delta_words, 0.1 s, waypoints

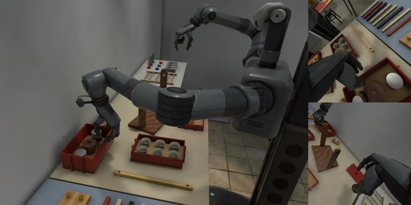R 171 300 1267, 0 100 0, -100 1 -7, 28, tips 17 16 123, 26 77 125, 6 44 75, -13 41 67. L -181 531 724, -35 93 8, -91 -36 19, 25, tips 17 -26 123, 25 -68 125, 6 -67 125, -13 -40 67. Base. Camera 636, 2 46 89, 100 -4 0

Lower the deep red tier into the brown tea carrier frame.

R left 1 up 1 open 1t500501500i500500500m500500500r500500499 L down 22 tipaway 0 open 1t500500500i500500500m500500500r500500500 B500500500
